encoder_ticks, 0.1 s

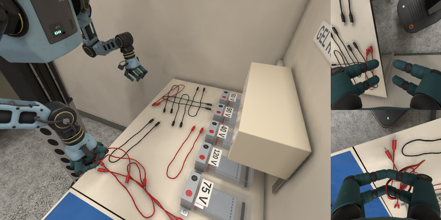R joints 41 93 -91 131 45 -49 4, 280 -343 88, 14 0 -99, 60 79 9, 0, tips 19 -3 109, 19 6 110, -19 5 110, -19 -4 109. L joints -14 24 -20 135 16 -98 3, 332 164 131, 22 -10 -97, -84 48 -24, 24, tips 19 20 109, 19 -20 109, -19 -20 109, -19 21 109. Torso joints 883. Base. Camera 551 -643 580, -7 78 -63, 100 7 -2
2519,3101,1017,3544,2563,1490,2094,0,19,-3,109,19,6,110,-19,5,110,-19,-4,109,1884,2323,1823,3586,2232,935,2082,24,19,20,109,19,-20,109,-19,-20,109,-19,21,109,883,0,0,2048

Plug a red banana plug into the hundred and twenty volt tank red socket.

2603,3103,938,3546,2568,1484,2088,0,19,14,91,19,-19,80,-19,-19,79,-19,20,80,1885,2322,1824,3589,2232,931,2082,24,19,20,109,19,-20,109,-19,-20,109,-19,20,109,882,0,0,2048
